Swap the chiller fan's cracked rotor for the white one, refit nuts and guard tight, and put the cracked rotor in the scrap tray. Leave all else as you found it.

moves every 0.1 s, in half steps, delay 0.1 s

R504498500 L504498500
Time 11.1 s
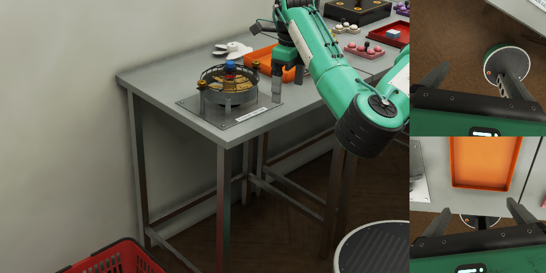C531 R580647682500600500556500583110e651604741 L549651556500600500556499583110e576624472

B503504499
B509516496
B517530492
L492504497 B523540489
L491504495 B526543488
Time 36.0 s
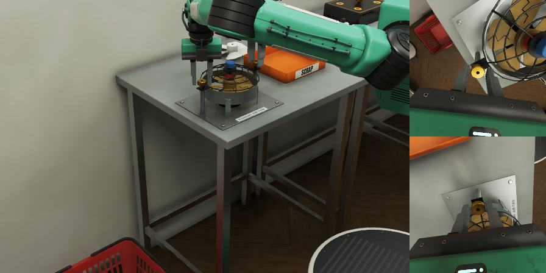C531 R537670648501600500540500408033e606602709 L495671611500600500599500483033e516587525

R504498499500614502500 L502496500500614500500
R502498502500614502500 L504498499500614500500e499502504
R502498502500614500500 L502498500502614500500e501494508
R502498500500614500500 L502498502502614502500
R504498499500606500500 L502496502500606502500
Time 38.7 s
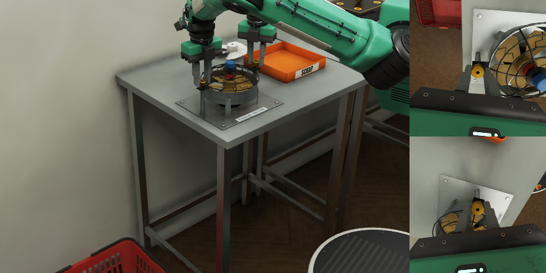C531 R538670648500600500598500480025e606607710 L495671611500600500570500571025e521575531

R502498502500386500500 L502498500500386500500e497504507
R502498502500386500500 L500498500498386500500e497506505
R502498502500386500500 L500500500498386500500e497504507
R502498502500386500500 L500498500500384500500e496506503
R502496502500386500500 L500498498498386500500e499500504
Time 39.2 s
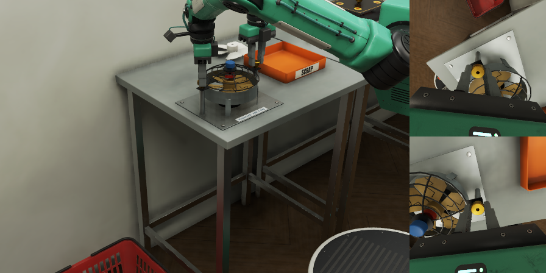C531 R538670648500600500566500575025e606611711 L495671611500600500473500596025e520575531

R502496500500386500500 L500498498498386500500e496506503
R502494500500386500500 L502496498498386500500
R502494500500386500500 L502494498498386500500
R502494500500392500500 L502494498498394500500
R502496500500432500500 L502494498498432500500
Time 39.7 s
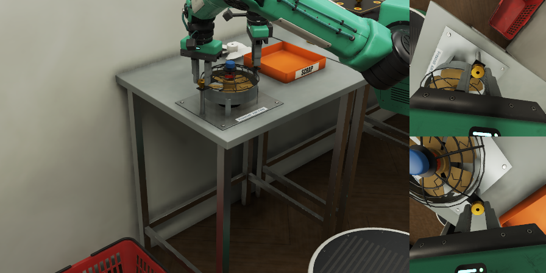C531 R538670648500600500469500595025e606613711 L495671611500600500403500526025e522571533

R502496500500474500500 L502496498498474502500
hold
L504496497500500500500
hold
hold
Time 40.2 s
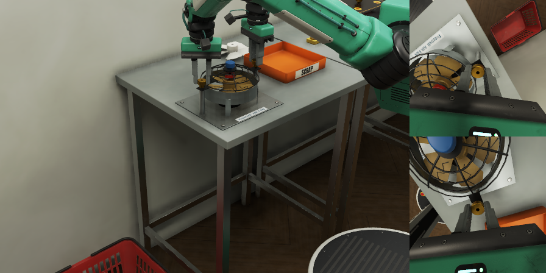C531 R538669648501600500450500587025e606614711 L495670611500600500400500505025e523570534

R502484500 L504482497
R502468500 L504468497
R504458499 L504458497
R506458497500502502500 L506458497500504500500
R516466486500516500500e501476496 L514462488500518500500e505498477
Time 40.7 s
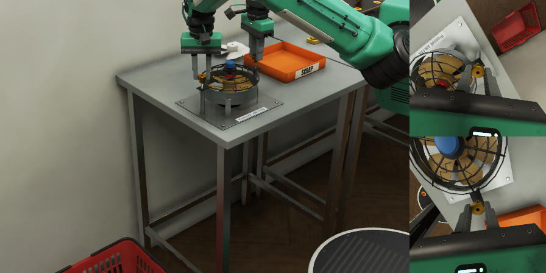C531 R538663648500600500450500587025e606610710 L495664611500600500400500505025e525567531

R528474470500530500500 L528472472500530500500e506504459
R545484447500538500500 L547484449500538502500e511506440
R558492429500538500500 L563494432500540502500e515508425
R565504422500538500500 L570504425498538500500e517514421
R566516424500538500500 L570516427498538498500
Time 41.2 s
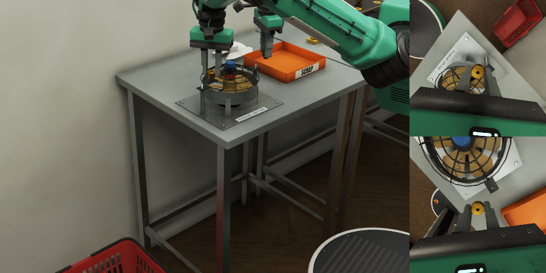C531 R547659635500600500477499597025e605604707 L506660599500600501406499534025e529569513

R557542435500540498500 L560542439498538500500
R543566449498540498500 L545566451500538500500
R528588470498538500500 L528586472500538498500
R514596488500538500500 L514594488500538500500
R506592497500538500500 L508592497500538500500
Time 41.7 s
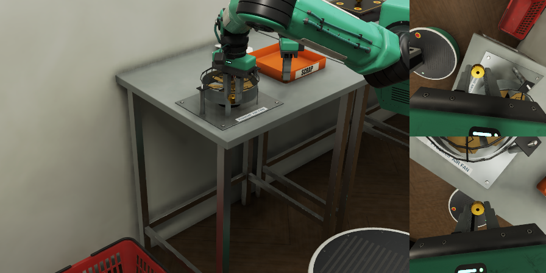C531 R559675622500600500512500599025e600612703 L518676586500600500424500565025e527578506

R504582499500538500500 L504580501500536500500
R504562499500528502500 L502562500500528500500e473532524
R502542500500516502500 L502542500500516502500
R502520500 L504520499
R502504500500502500513 L504504501500502500513
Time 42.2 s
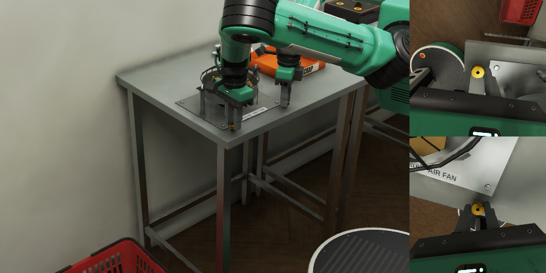C531 R559693621500600500537500593025e599620703 L518694586500600500442500581025e522584511

R502498502
L502500500
hold
hold
hold
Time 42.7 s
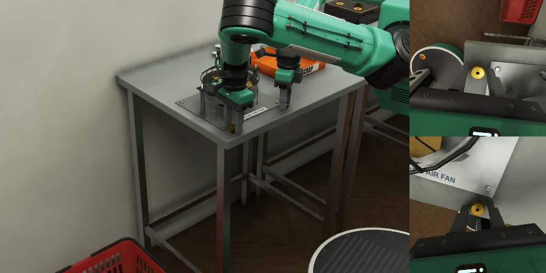C531 R559693622500600500537499593038e599620703 L518694586500600500442500582038e521584511

R504480499498502500500 L502476502
R504460501498506500506 L502450502500502500506
R507438505500518502500 L504424499500510500500
R512426510502530502500e512454510 L504408499500522500500
R521422521500536500500e521452519 L504398501500542500500
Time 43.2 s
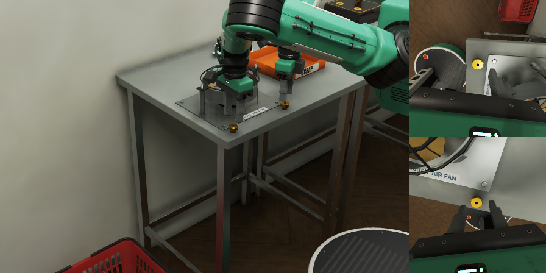C531 R560682623500600500548500588044e601613704 L518680586500600500449500586044e526580505

R532426536500536498500e536454537 L503398508500560500500
R544436550500536500500 L502404528500566500500
R549444556500538500500 L501414550498568500500
R549454556500538500500 L501438575498568500500
R544462550500536498500 L499464593500568500500
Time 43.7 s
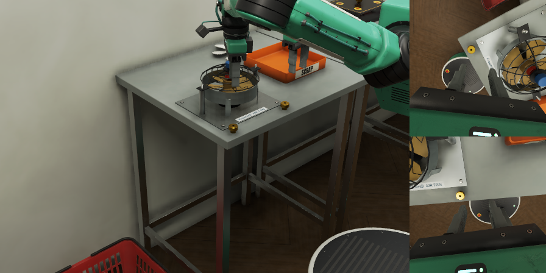C531 R570666635500600500575500566044e613603716 L518657596500600500505500600044e529573508

R534470539500536500500 L497484602500568500500
R524478527500542500500 L497496604500568500500e469498604
R516488514502568500500 L500500597502566500500e469510595
R507496505502596498500 L501498589502564500500e476514586
R504500499500610500500e508472497 L500498571502556500500
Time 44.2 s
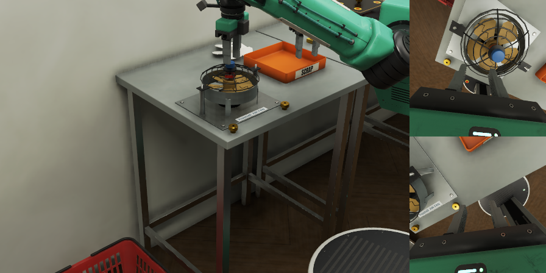C531 R575661641500600500599500516044e620597721 L516655622500600500561500579044e522572534

R502498500500606500500 L499498551502542500500
R504498499500568500500 L500498526502524502500
R502498498
L502498500500500500500
hold
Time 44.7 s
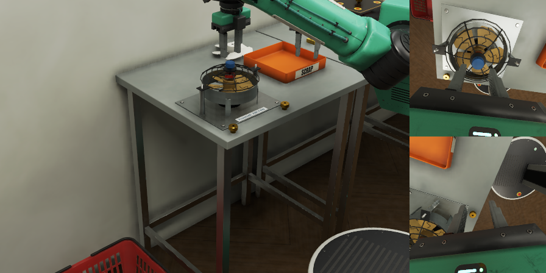C531 R575661641500600500594500466044e621593720 L516655629500600500576500565044e521573540

hold
R502500500500546500500 L502520500
R504498499500594500500 L502540500
R502498500500612500500e507468491 L502546500
R502498502500606500500 L502538500
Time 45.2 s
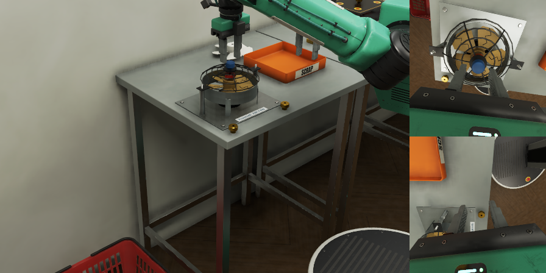C531 R575661641500600500564499423044e622589719 L516662629500600500576500565044e519575542

R504498499502568502500 L504522499
R504498499
R504498499500504500500
L502498500500500500460
L502498500500500500460
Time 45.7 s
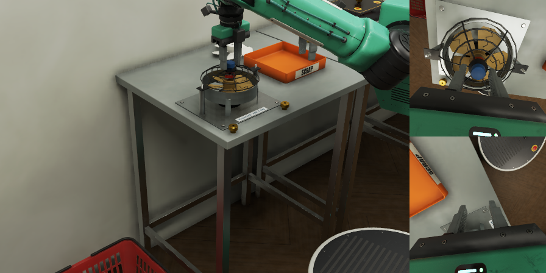C531 R575661641500600500538500407044e622587718 L516665629500600500576500565031e519576542

L502498500500500500469
hold
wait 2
R502500500500546500500 L502482500
R502500500500592500500 L504464499
R502498500500612500500 L504450499
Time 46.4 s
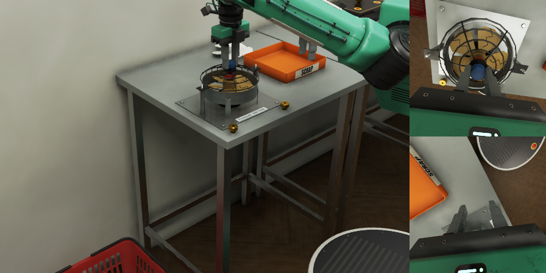C531 R575661641500600500516500401044e623584717 L516663629501600500576500565026e519575541

R504498499502614500500e508460485 L500446498
R502498500502614500500 L485454494
R502498500502614502500 L464468487
R502498500500614502500 L438484479
R498498500500608500500 L419494471
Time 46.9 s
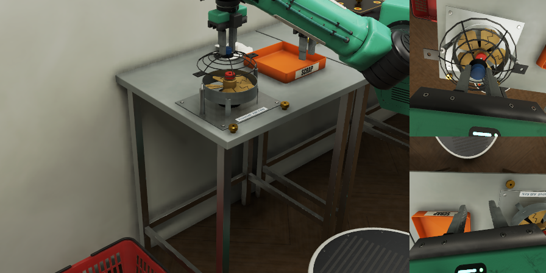C531 R575661641500600500423500436044e625574712 L510653627501600500576500565026e521573537

R477500495500578500500 L408498467e485530480
R452500491500544500500 L404498466
R423500485500528500500 L402498466
R404502482500524500500 L404498468
R394502481500524500500 L406496467
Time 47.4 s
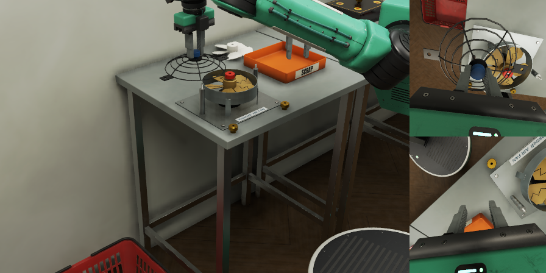C531 R562661639500600500401500486044e616573703 L485653618501600500576499565026e517580533

R392500479500524502500 L408496467
R390500480500524502500 L412496468
R390500480500524502500 L421496471500500502500
R394500481500524502500 L436496479
R402500482500524502500 L456496486
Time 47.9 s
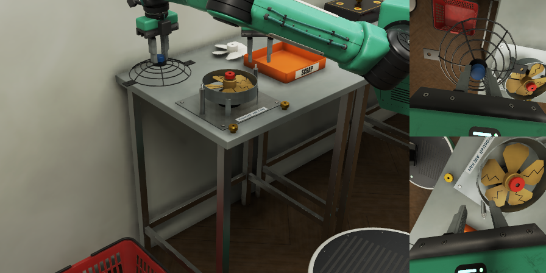C531 R533662633501600500400501508044e601581687 L461653609500600500576500565026e515585535

R421500485500524502500 L481496493
R446498490500522502500 L498496498
R473496496500514502500
hold
hold
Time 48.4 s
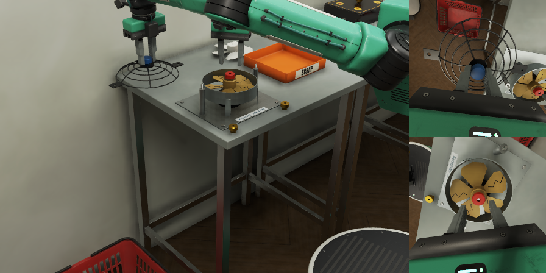C531 R517662630501600500403501526044e594586678 L456653608500600500576500565026e515585536

hold
R502500500500506502500
R502502500500514500500
R502512500500524500500
R502524500500532500500
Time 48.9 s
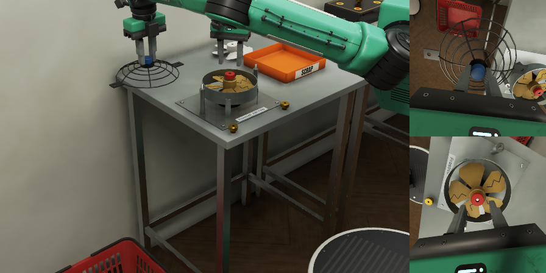C531 R517663631500600500405500530044e594586678 L456653608500600500576500565026e515585536

R504534499500536500500
R504536501500536500500
R502532502500536502500
R502524502500534502500
R504510499500520500500
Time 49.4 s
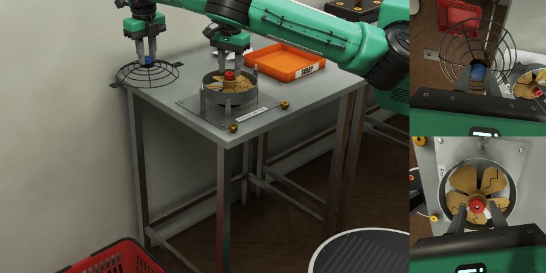C531 R516672631500600500421500561044e593588676 L456653608500600500576500565026e515585536

hold
hold
R504498499500500500460
R504498499500500500460
R502498502500500500462
